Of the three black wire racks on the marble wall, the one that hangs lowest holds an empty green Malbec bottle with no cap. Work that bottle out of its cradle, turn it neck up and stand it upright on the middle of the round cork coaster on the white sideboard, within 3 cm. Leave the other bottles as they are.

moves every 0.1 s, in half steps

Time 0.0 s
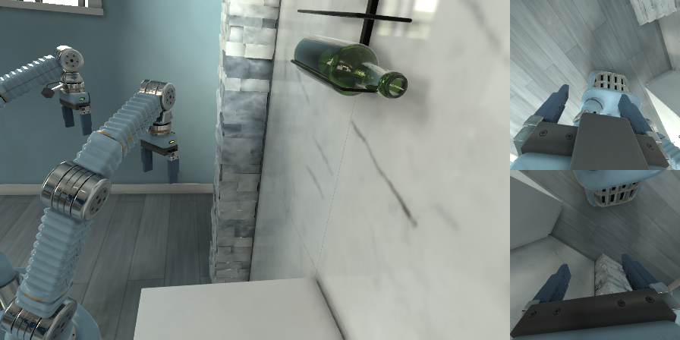C525 R442610465500600500418500558094e418586397 L359603524500600500582500442094e308586478

R498498499 L498498499
R498492499 L498492499
R498478499e500482503 L498478499e502482501
R498462499e502464501 L500462497e500464500
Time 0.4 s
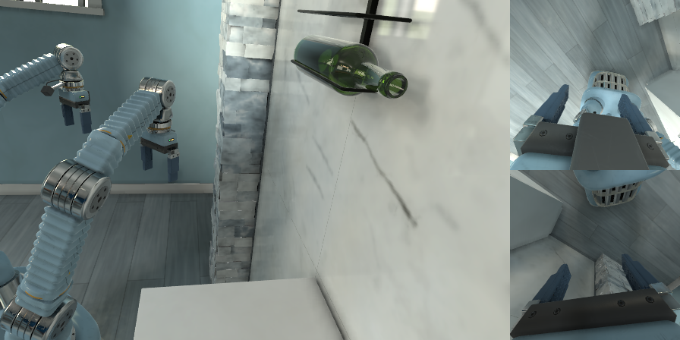C525 R442609465500600500418500558094e418585398 L359602524500600500582500442094e309585478

R498446499e500452503 L500446497e504452501
R500442500e501454506 L498442499e508454499
R500444500e501454506 L500444500e507454498
R500448497e500452503 L500448500e503452500
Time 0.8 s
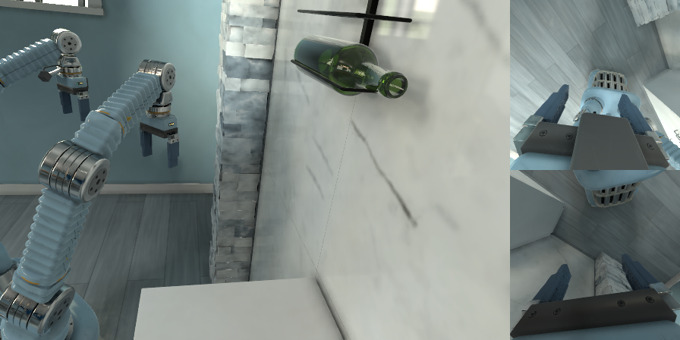C525 R442597465500600500418500558094e418576398 L359590524500600500582500442094e310575477

R498454496e500452497 L498454499e497454503
R498462499e499454494 L498464499e490454502
Re501470496 L498480499e492470501
hold
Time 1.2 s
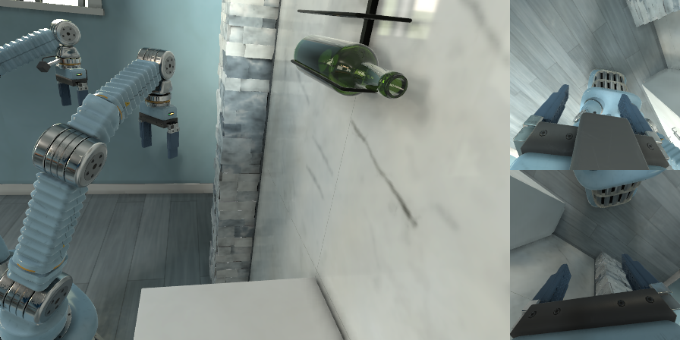C525 R442591465500600500418500558094e418567397 L359584524500600500582500442094e308567478

hold
hold
hold
hold
R513496484501498493462
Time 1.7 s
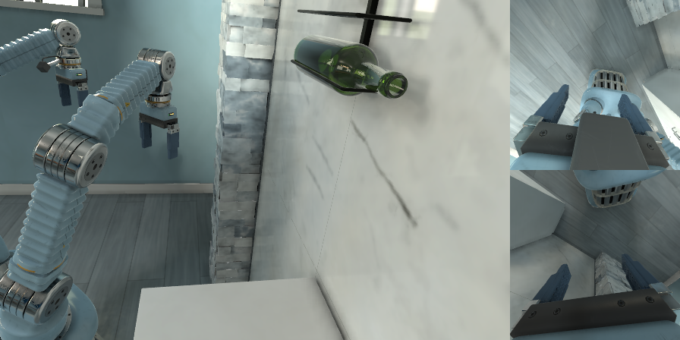C525 R442592465500600500418500557094e418567397 L359585524500600500582500442094e308567478

R529496467501496483500 L498496499
R549494449501494473500
R560490438502494466500
R568484429502494463500
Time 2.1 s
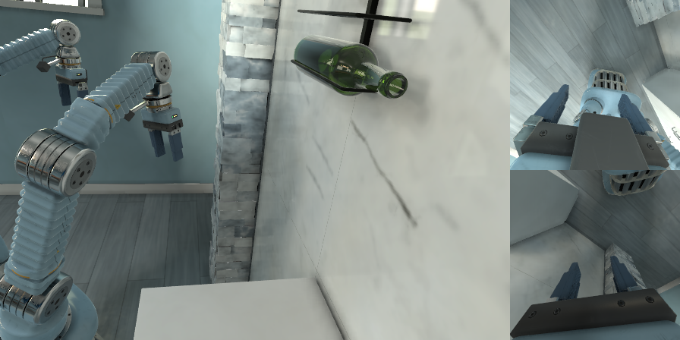C525 R452591455519598501417515554056e416566388 L359584524500600500582500442094e308567478

R569480424500492462500
R570476420499492460500
R568470419497494459500
R565464416496494461500
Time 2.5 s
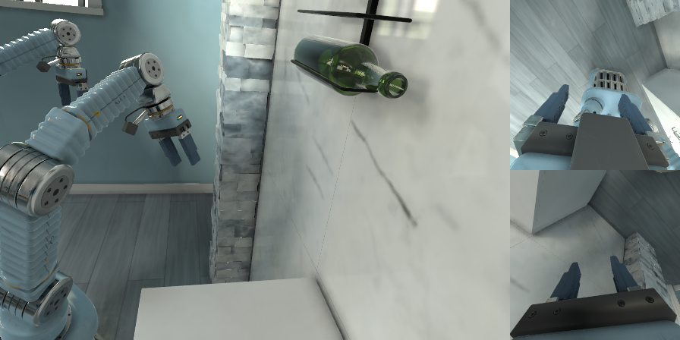C525 R466586439544590502422538550056e413567373 L359584524500600500582500442094e308567478

R564462415496494461500
R563458412493494461500
R563452409493496461500
R560448410492496462500
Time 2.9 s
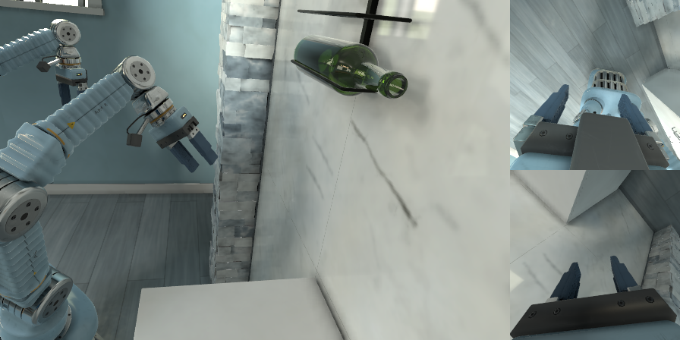C525 R479578422566575501433559545056e408570359 L359584524500600500582500442094e308567478

R557448410490494461500
R555444410489494463500
R555442410489494463500e483526448
R553440412488494464500
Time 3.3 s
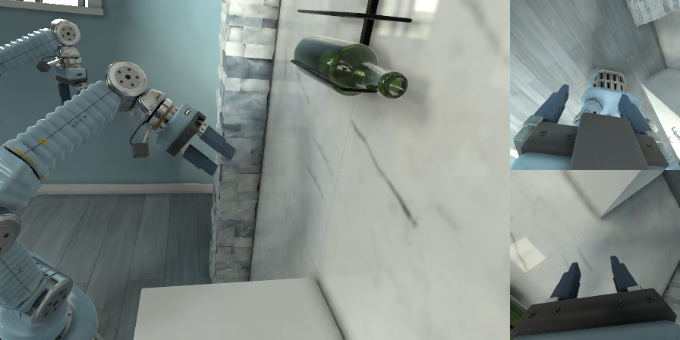C525 R491568404583556500448577537056e404574349 L359584524500600500582500442094e308567478

R553438412486494463500
R550434412486494463500
R548432415486494463500
R545432418486492463500
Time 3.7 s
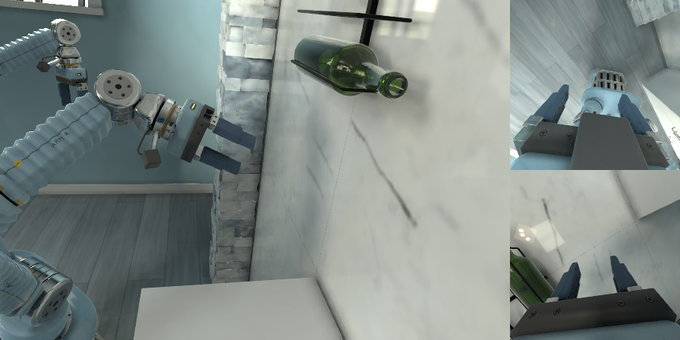C525 R502555387594534499468591527056e401579340 L359584524500600500582500442094e308567478

R544430423486492463500e499528463
R543428424486492463500
R542428429486490463500
R538428431487490462500
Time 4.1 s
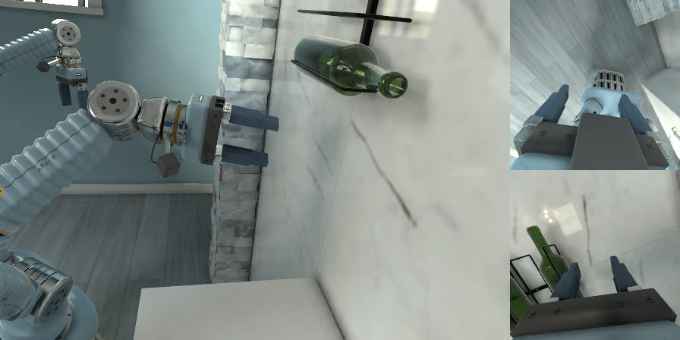C525 R511542372599510504490598516056e401584334 L359584524500600500582500442094e308567478

R534428432487490462500
R530428437487490462500
R527428442489490463500e532532477
R522430444489490463500e540534479
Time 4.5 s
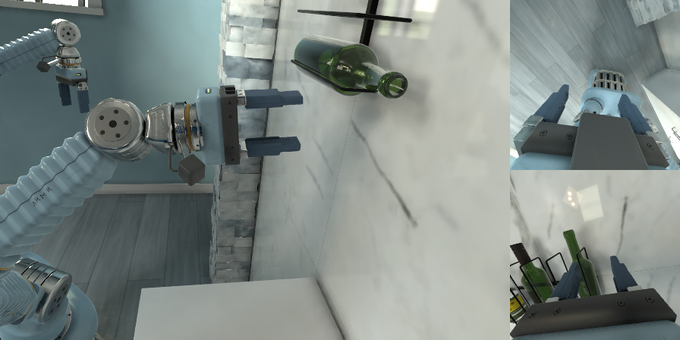C525 R517528360598485511514599508056e405590329 L359584524500600500582500442094e308567478

R517436450492490465500
R511446460494492472500
R505458471496494479500
R500476484497496487500
